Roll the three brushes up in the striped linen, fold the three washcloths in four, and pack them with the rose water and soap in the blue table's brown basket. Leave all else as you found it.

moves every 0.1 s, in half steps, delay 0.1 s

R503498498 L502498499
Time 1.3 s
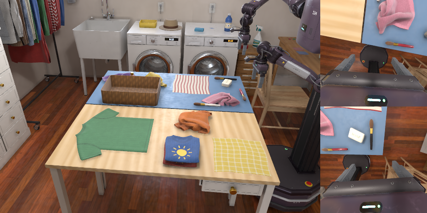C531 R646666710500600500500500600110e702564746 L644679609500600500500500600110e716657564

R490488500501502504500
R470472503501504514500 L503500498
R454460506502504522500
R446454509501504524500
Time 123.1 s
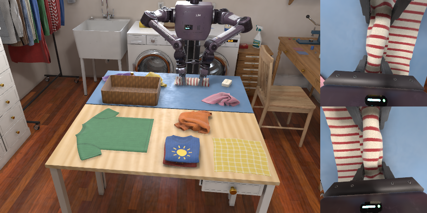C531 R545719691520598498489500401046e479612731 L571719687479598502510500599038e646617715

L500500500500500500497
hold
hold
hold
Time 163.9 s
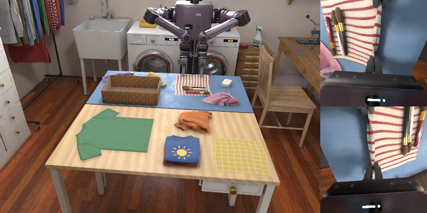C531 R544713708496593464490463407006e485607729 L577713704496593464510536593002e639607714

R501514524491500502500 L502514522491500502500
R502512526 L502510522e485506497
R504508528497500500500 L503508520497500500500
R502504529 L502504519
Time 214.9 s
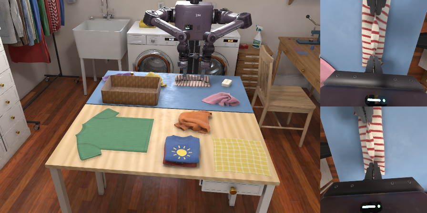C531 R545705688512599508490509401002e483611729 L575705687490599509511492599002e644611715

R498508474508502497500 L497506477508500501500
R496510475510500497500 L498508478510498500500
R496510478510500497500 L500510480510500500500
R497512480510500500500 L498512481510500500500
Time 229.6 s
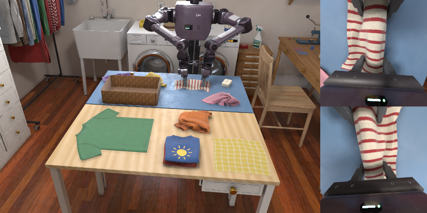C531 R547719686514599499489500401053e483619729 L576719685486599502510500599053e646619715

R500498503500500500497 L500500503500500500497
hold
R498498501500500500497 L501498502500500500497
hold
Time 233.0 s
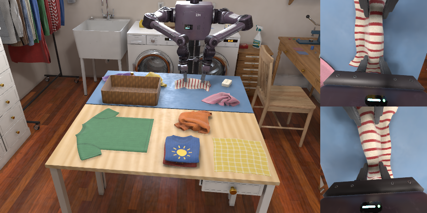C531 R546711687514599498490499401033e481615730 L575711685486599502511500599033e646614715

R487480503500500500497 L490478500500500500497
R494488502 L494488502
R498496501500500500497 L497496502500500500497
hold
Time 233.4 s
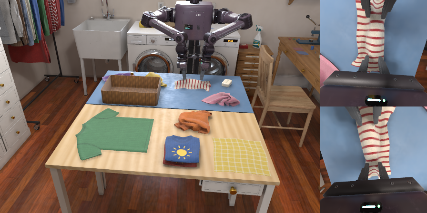C531 R544707686514599498490500401027e479613731 L573707684486599501511500599027e645612715

R500498503500500500497 L501498502500500500497
hold
R500498503500500500497 L500498503500500500497
hold
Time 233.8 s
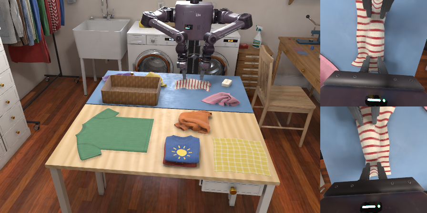C531 R544707686514599498490500401021e479613731 L573707684486599502511500599021e645612715

R501500502500500500497 L500500503500500500497
hold
R500498503500500500497 L501498502500500500497
hold
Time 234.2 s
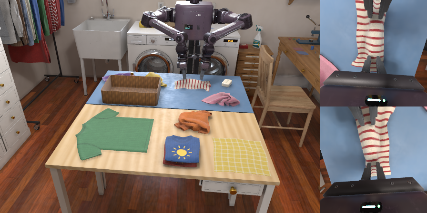C531 R544707686514599498490500401015e479613731 L573707685486599502511500599015e645612715

R498498501500500500497 L500498503500500500497
hold
R501498502498500501497 L500500503500500500497
hold
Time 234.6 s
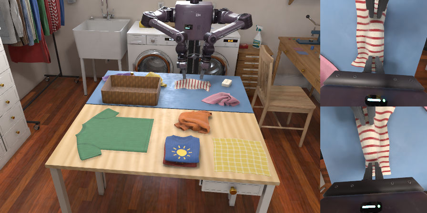C531 R544707686514599499490500400007e479613731 L573707685486599502511500599009e645612715

R500498503 L501498502498500501497
hold
hold
hold
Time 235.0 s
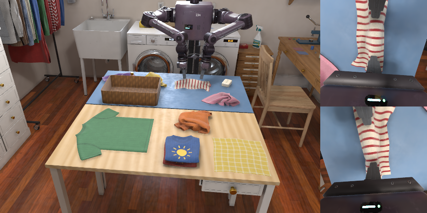C531 R544707686514599498490499401000e479613731 L573707685485599501511500599000e646612715

hold
R500500503500500500521 L501498502500500497520
R492496503 L507498502
R485494504501500502540 L515496503499500496538
R482494503501500504500 L521496504498500494500
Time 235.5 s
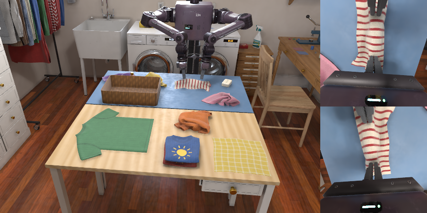C531 R544706686513599498490499400004e479613731 L574707684486599502511500599002e645612715

R482496506502502506537 L520496503499500493539
R482496506502502506500 L521496501501500494500
R481498505499500506519 L521498501501500494522
R478500504499500506500 L522500503499500493500
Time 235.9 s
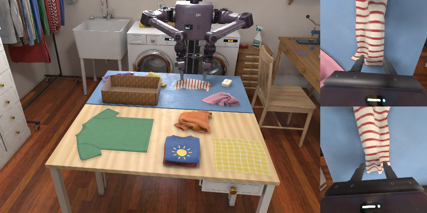C531 R540706687510600499489501401055e478612731 L578706685491600501511500599055e646611716

R478500504501500507508 L522500503499500493512
R476504506501500507500 L525504503498500491500
R476508506501500507505 L527510502498500491506
R476510506501500507500 L524514502499500493500
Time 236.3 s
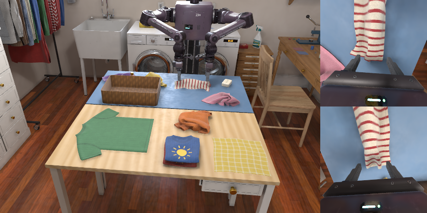C531 R534707688504600500489500401079e477611732 L584707685497600501511500599084e647610716

R481512505501500507500 L518516501499500496500
R490514503 L511516501
R497516502 L504514502499500498500
R500516503 L501514502
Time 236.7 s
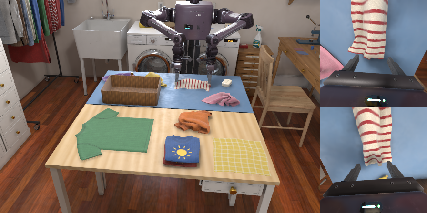C531 R531710688500600500489500401079e478612732 L588711684500600500511500599085e648611716

R498518504 L500516503
R500518503 L500518503
R498518501 L501518502
R498520501 L501516502
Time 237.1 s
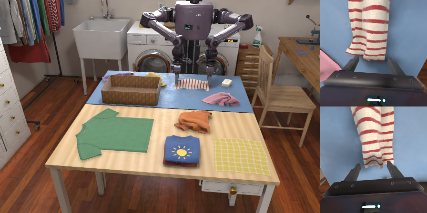C531 R531714688501600500489500401079e478614731 L588715684501600500511500599085e647613716

R500520503 L500516503e486504495
R500520503 L500516503
R500518503 L501514502
R500510503 L502510503
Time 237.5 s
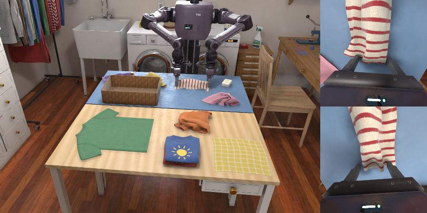C531 R531719688500600500489500401079e479616731 L588718684501600500511500599085e646614715

R501502502
L500498503
hold
R500498503500500500494 L498498501500500500494
R501498502 L497500502
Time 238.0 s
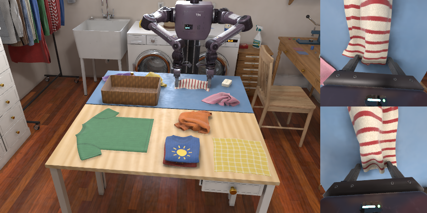C531 R531720688501600500489500401079e479617731 L588719684501600500511500599085e646615715

R501500502 L494502502
L494500502
hold
hold
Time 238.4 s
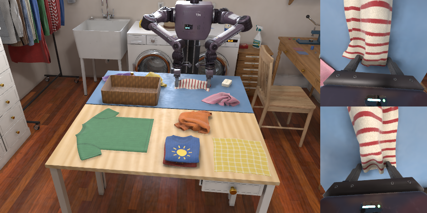C531 R531720688500600500489500401073e479618731 L587720684501600500511500599079e645616715

R501498502500500500494 L501498502500500500494
hold
R500500503500500500494 L501498502500500500494
R500500503
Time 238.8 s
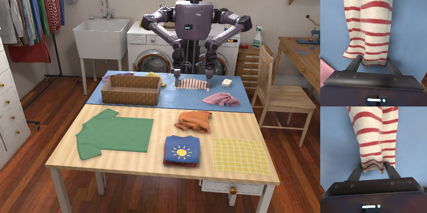C531 R531720688501600500489500401061e479618730 L587720684501600500511500599067e645616715

hold
L500500503
R500498503500500500494 L500500503500500500494
hold
R498498501500500500497 L500498503500500500497
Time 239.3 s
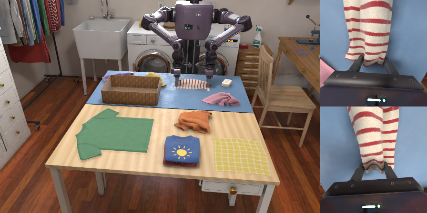C531 R531720688500600500489501401055e479618730 L587720684501600500511500599061e645616715

hold
hold
R501498502
R501498502500500500494 L501498502500500500494
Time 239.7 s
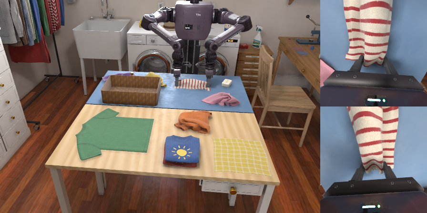C531 R531720688500600501489501401052e479618730 L587720685501600500511500599058e645616715

hold
L500498503500500500497
hold
hold
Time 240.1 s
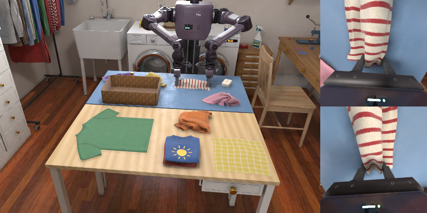C531 R531720688500600501489501401046e479618730 L587720685501600501511499599049e645616715

hold
R500498503500500500494 L500500500500500500494
hold
L500498503500500500497
hold
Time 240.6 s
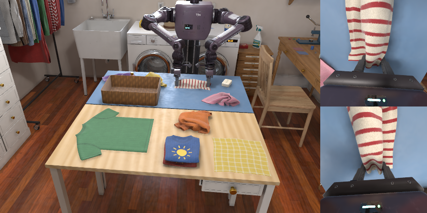C531 R531720688500600501489501401046e479618730 L587720684501600501511499599043e645616715

R500500503497500500497
hold
R500498503500500500500
hold
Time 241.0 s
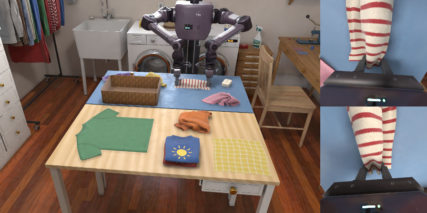C531 R531720688501600500489500401037e479618731 L587720685500600501511499599040e645616715

R501498502500500500494 L501500502500500500494
hold
R500500503500500500497
hold
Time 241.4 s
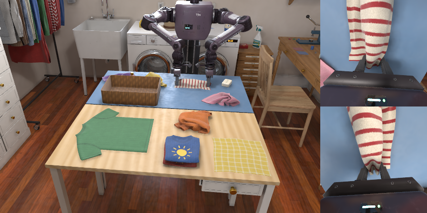C531 R531720688501600500489500401031e479618731 L587720684500600501511499599040e645616715

L500498503497500500497
hold
L501498502500500500500
hold
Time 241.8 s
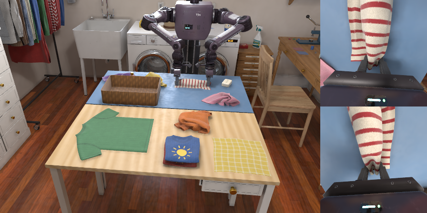C531 R531720688501600500489500401028e479618731 L587720685501600500511500599031e645616715

R498498501500500500494 L500498503500500500494
hold
L500498503500500500496
R501498502
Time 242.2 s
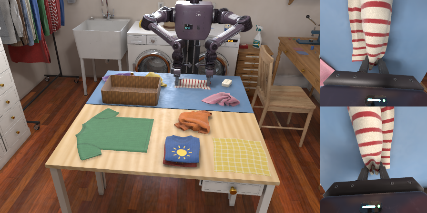C531 R531720688501600500489500401028e479618731 L587720685501600500511500599025e645616715

hold
R500498503500500500497
hold
hold
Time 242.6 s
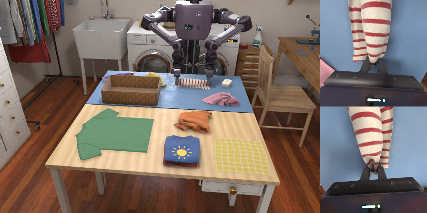C531 R531720688501600500489500401019e479618730 L587720685500600500511500599021e645616715

R501498502500500500494 L500500500500500500494
hold
L500498503
hold
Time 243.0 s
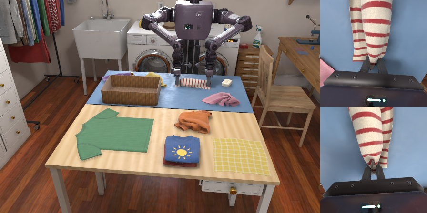C531 R531720688501600501489501401013e479618730 L587720684500600500511500599021e645616715

L500498503500500500497
hold
hold
hold
R500500503500500500496 L501498502500500500496
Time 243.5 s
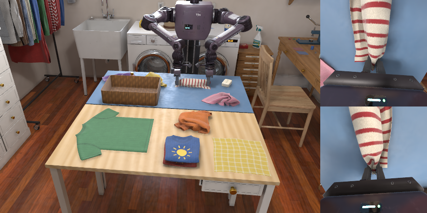C531 R531720688501600501489501401013e479618730 L587720685500600500511500599012e645616715

hold
R500498503500500500496 L501498502500498500497
R498498501500500500504
R498498501498500501504
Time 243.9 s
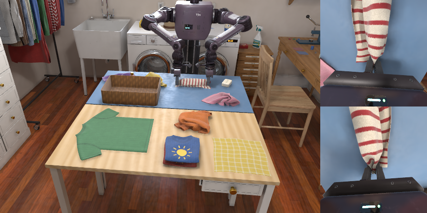C531 R531720688501600501489501401009e479618730 L587720684500600501510499599004e645616715

R500500503498500501504
R500500503500500500504e508494497 L500500503499500498497
Re505494496
hold
